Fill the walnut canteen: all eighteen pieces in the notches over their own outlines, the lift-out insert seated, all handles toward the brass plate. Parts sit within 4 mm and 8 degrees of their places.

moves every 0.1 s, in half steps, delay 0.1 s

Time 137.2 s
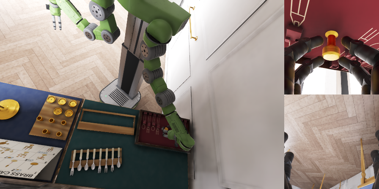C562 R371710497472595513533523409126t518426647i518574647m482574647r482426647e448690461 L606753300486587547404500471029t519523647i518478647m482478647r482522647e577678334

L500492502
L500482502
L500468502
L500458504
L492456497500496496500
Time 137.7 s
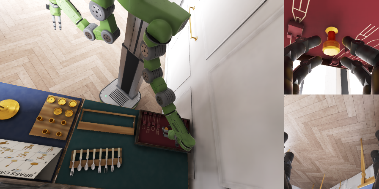C562 R371710497472595513533523409126t518426647i518574647m482574647r482426647e448690461 L606748300486587547404500471030t519523647i518477646m482477647r482523647e576675335

L477460488499486492500
L456472472497474486500
L436486458494462479500
L420498449490448475500e458524502
L413506446489438471500e455524506
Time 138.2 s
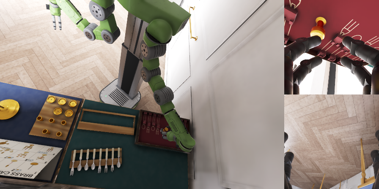C562 R371710497472595513533523409126t518426647i518574647m482574647r482426647e448690461 L598741294488590543411509455030t519523647i518477646m482477647r482523647e571674335

L411510446487428471500
Re500498500 L410514448485418470500e455546512
L410518448482410472500
L412520448480404474500
L412522450478400478500
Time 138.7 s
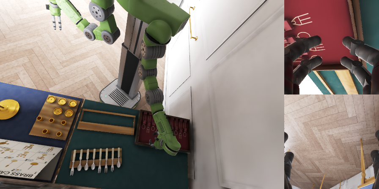C562 R371710497472595513533523409126t518426647i518574647m482574647r482426647e448690460 L573745277491597522471519406030t519523647i518477646m482477647r482523647e557688338

L410522450478398482500
L410524452477396488500
L412524452474396494500
L412526454474398500500
L410526456474402504500
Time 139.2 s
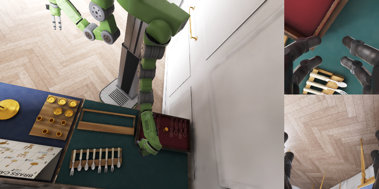C562 R371710497472595513533523409126t518426647i518574647m482574647r482426647e448690461 L550752262496600496559499419030t519523647i518477646m482477647r482523647e547700341

L409528458475410508500
L409528460475418510500
L413528466477428512500
L418526472479438514500
L433522482483450512500
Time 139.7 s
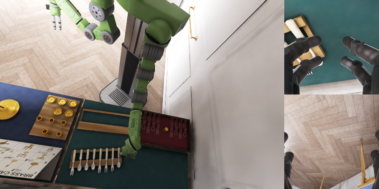C562 R371710497472595513533523409126t518426647i518574647m482574647r482426647e448690461 L529758252500597477597494476030t519523647i518477646m482477647r482523647e539703343

L449516489487462511500
L468510495491476507500
L486506499
hold
hold
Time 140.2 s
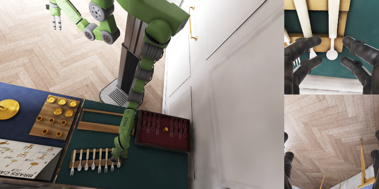C562 R371710497472595513533523409126t518426647i518574647m482574647r482426647e448690461 L517762248502595468600500505030t519523647i518477646m482477647r482523647e534704344

hold
hold
hold
L504500500
hold
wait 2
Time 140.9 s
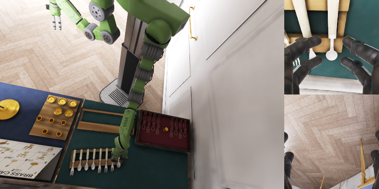C562 R371710497472595513533523409126t518426647i518574647m482574647r482426647e448690461 L517763248501595467600500505030t519523647i518477646m482477647r482523647e534704344

L502512500t500495500i500505500m500505500r500495500
L502526500
L504528500m500505500r500495500
L502518500t500496499i500505499m500505499r500495499
L502510502t500491497i500511496m500512496r500488496
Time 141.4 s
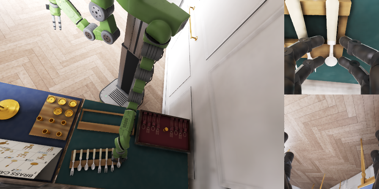C562 R371710497472595513533523409126t518426647i518574647m482574647r482426647e448690461 L517768248501595468600500505020t519518647i518482646m482482646r482518646e534704343

Lt500499500i500501500m500500501r500500501
L502500502t500502501m500497501r500503501
Lt500505501i500495502
Lt500499501i500500501m500502500r500498500
Lt500496500i500504500m500505500r500495500
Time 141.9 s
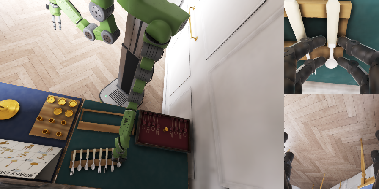C562 R371710497472595513533523408126t518426647i518574647m482574647r482426647e448690461 L517768248501595467600500505018t519516646i518483646m482483647r482517646e534704343

hold
Lt500495500i500505500m500505500r500495500
Lt500500501i500499500m500505500r500495500
Li500499500m500505500r500495500
Lt500501500m500505500r500495500
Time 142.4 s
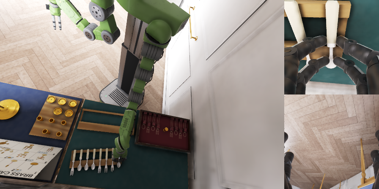C562 R371710497472595513533523408126t518426647i518574647m482574647r482426647e448690461 L517768248501595467600500505012t519513647i518485647m482490647r482510647e534704343

Lm500505500r500495500
Lt500494498i500507498m500505498r500495498
Lt500490496i500513495m500511494r500490494
L500500500t500486494i500518492m500516491r500485491
L500490500t500489496i500515494m500513493r500487493
L504478502t500493498i500510497m500507497r500492497
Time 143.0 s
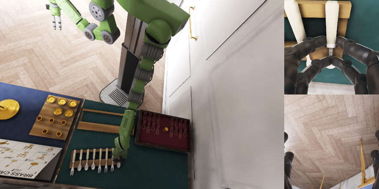C562 R371710497472595513533523409126t518426647i518574647m482574647r482426647e448690461 L517768248501595468600500505008t518511646i518487646m482495646r482506645e534704343

L521466508t500495499i500507498m500505498r500495498
L541460516500500498500t500495498
L564452524498502496500i500509496m500506497r500494497
L581450532t500493497i500511496m500508496r500492496
L593454537500504496500t500492496i500512495m500510495r500490495
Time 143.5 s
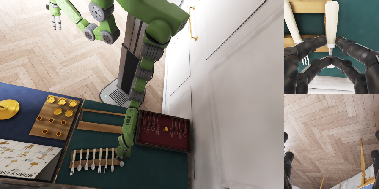C562 R371710497472595513533523409126t518426647i518574647m482574647r482426647e448690461 L527758252503594467600499504009t518511647i518486646m482494646r482506646e539707350

L599458539500504496500t500490496i500513495m500511495r500489495
L603464542500504496500t500489495i500515494m500513494r500487494
L605468542501504494500t500489495i500517493m500514493r500486493
L607472540501504494500
L607476540501504494500
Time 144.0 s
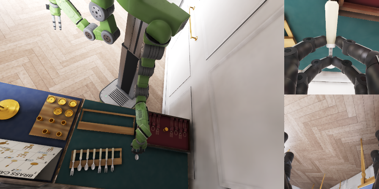C562 R371710497472595513533523408126t518426647i518574647m482574647r482426647e448690461 L552749263504594466600496500008t518511646i518487646m482495646r482506645e547709359

L609482542501504494500
L608484544501504494500
L608486544501504494500
L609488542501504494500
L609490542501504494500
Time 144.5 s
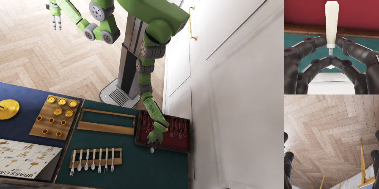C562 R371710497472595513533523409126t518426647i518574647m482574647r482426647e448690461 L580744274507594466600491496008t518511646i518487646m482495645r482506645e553710365

L609492542501506494500
L608496544503506492500
L609498542501504492500
L607500542501504494500
L608500544501504494500t500491496i500514494m500511494r500488494
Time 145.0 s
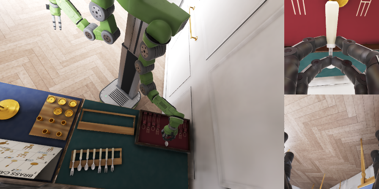C562 R371710497472595513533523408126t518426647i518574647m482574647r482426647e448690461 L608743285510593465599487492008t518511646i518487646m482495645r482506645e560709366

L606502544501504494500t500489495i500516493m500513493r500487493
L607506542501502494500t500491496i500514495m500511495r500488495
L607512542501502494500t500489496i500516494m500513494r500487494
L605514542501502494500t500489495i500516493m500514493r500486493
L595518539501504494500
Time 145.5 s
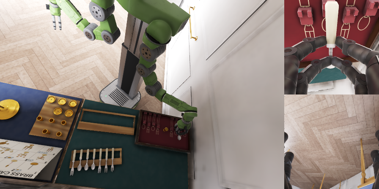C562 R371710497472595513533523408126t518426647i518574647m482574647r482426647e448690461 L633745296512593465598483488008t518511647i518487646m482495645r482506645e569707366

L579522533
L556528523500502496500
L535528515
L517518508
Lt500491496i500514494m500512495r500488495
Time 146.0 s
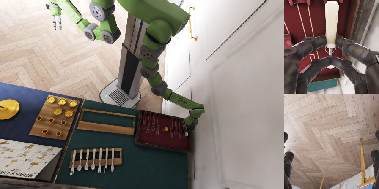C562 R371710497472595513533523408126t518426647i518574647m482574647r482426647e448690461 L652752304513593465597481486008t518511647i518487646m482495645r482506645e579704366

L498500502500500498500t500494497i500509496m500507497r500493497
Lt500495498i500507497m500505498r500495498
hold
L500498500
hold
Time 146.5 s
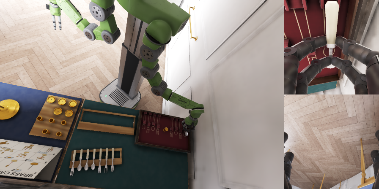C562 R371710497472595513533523409126t518426647i518574647m482574647r482426647e448690461 L652752304514593466597480486009t518511647i518486646m482494646r482506646e578704366

hold
L498498500
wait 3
L502506500498500500500
L504512500
L502516502498500500500
L500516502
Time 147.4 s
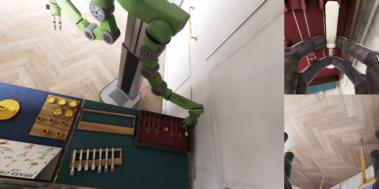C562 R371710497472595513533523409126t518426647i518574647m482574647r482426647e448690461 L652754304514592465597480486009t518511647i518486646m482494646r482506646e578705366

L498512502
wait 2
Lt500496498i500506498m500504498r500496498
Lt500499499i500502499m500501499r500499499
Lt500501500i500499500m500499500r500501500
Lt500501500i500499500m500499500r500501500
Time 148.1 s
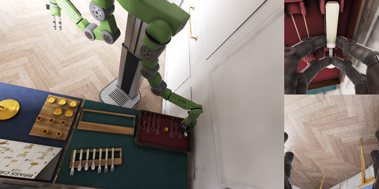C562 R371710497472595513533523408126t518426647i518574647m482574647r482426647e448690461 L652756304514592464597479486011t518512647i518486646m482493646r482507646e578705366

Lt500502500i500498500m500498500r500502500
Lt500502500i500497500m500497500r500502500
Lt500505500i500494500m500493500r500507500
Lt500504500i500496500m500491501r500508501
Li500499500r500507501
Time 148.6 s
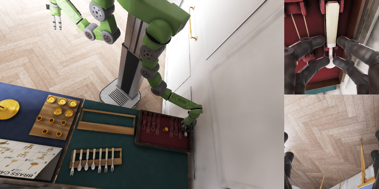C562 R371710497472595513533523409126t518426647i518574647m482574647r482426647e448690461 L652756304514592464597479486019t518516647i518481646m482489646r482511646e578705366

Li500502500r500505501
L500496500
L498486502
L492474499
L478466494
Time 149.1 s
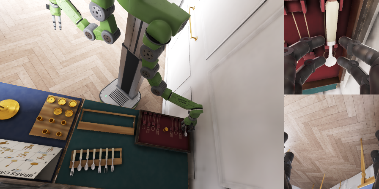C562 R371710497472595513533523409126t518426647i518574647m482574647r482426647e448690461 L651753304515592464597479486019t518518647i518482646m482483647r482517647e577705366

L461464484500498502500
L436470472
L417476462500498504500
L404484457500498504500
L400490455500496504500
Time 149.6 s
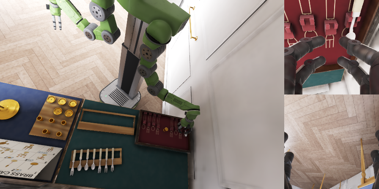C562 R371710497472595513533523409126t518426647i518574647m482574647r482426647e448690461 L637746297514592464597481488019t518518647i518482646m482483647r482518647e571706366

L400494455500496504500
L398496455499498506500
L400498455499498506500
L400500457499496506500
L398502457499496506500
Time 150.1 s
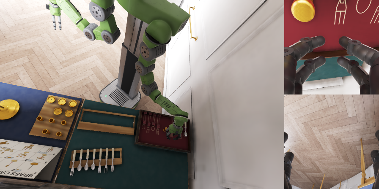C562 R371710497472595513533523409126t518426647i518574647m482574647r482426647e448690460 L608745283512593465598484491019t518518647i518482646m482483647r482518647e559709366

L397504458501496506500
L397504458499496506500
L397504458499496506500
L397506458499496506500
L399508459499496506500
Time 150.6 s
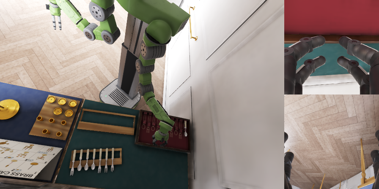C562 R371710497472595513533523409126t518426647i518574647m482574647r482426647e448690461 L581747272509593466599488496019t518518647i518482646m482483647r482518647e552710363

L399510461499498506500
L399510461499498506500
L397510460499496506500
L397514462499496506500
L399514465499496506500
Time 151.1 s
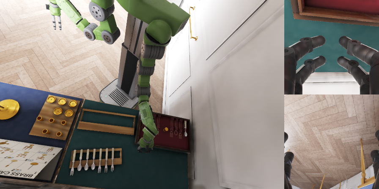C562 R371710497472595513533523409126t518426647i518574647m482574647r482426647e448690461 L554750261507594466600493499019t518518647i518482646m482483647r482518647e546709357

L399516467499496506500
L397518466499496506500
L396520468499498506500
L398522471499498506500
L400524473499498506500
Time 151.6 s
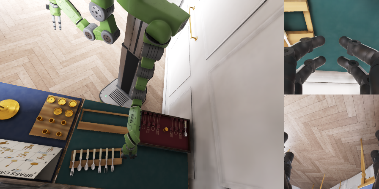C562 R371710497472595513533523409126t518426647i518574647m482574647r482426647e448690461 L527755251504594467600497503019t518518647i518482646m482483647r482518647e538705347

L408526478500498504500
L419526485500498504500
L439524490500498504500
L458518494500498504500
L478510498
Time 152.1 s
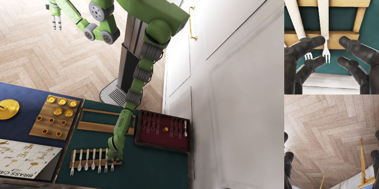C562 R371710497472595513533523409126t518426647i518574647m482574647r482426647e448690461 L507762247503595468600499505019t518518647i518482646m482483647r482518647e530701341

hold
hold
hold
hold
hold
L504498502
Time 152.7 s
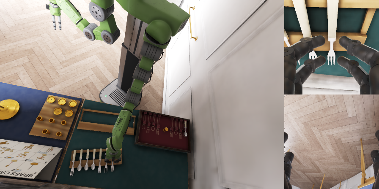C562 R371710497472595513533523408126t518426647i518574647m482574647r482426647e448690461 L506762247502595467600500505019t518518647i518482646m482483647r482518647e529701340

hold
hold
hold
L500514500500498502500
L500530500
L502532500
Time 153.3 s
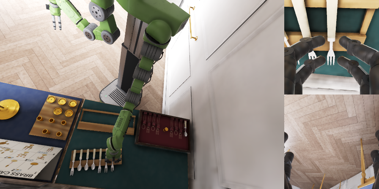C562 R371710497472595513533523408126t518426647i518574647m482574647r482426647e448690461 L506764247502595467600500506019t518518647i518482646m482483647r482518647e529701340

L502522500
hold
hold
hold
hold
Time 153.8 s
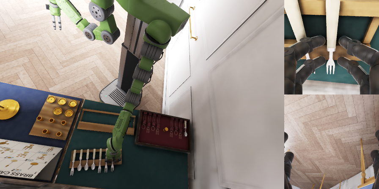C562 R371710497472595513533523409126t518426647i518574647m482574647r482426647e448690461 L507768247501594467600501506019t518518647i518482646m482483647r482518647e529701340

Lt500497500i500502500m500503500r500497500
Lt500495500i500505500m500505500r500494500
Lt500495500m500505500
Lt500495500i500505500m500506500r500494500
Lt500495500i500505500m500506500r500494500
Lt500500499i500500499m500506500r500494500
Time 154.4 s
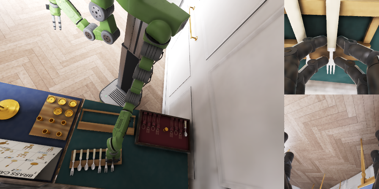C562 R371710497472595513533523409126t518426647i518574647m482574647r482426647e448690461 L506768247501594467600501506010t518513647i518486647m482489647r482511647e529701340

Lt500500499i500500499m500506499r500494499
Lt500495498i500506498m500504498r500496498
Lt500490497i500513496m500509495r500491495
Lt500486495i500518493m500514492r500486492
Li500519492m500514492r500485492
L502488502m500514493r500486493
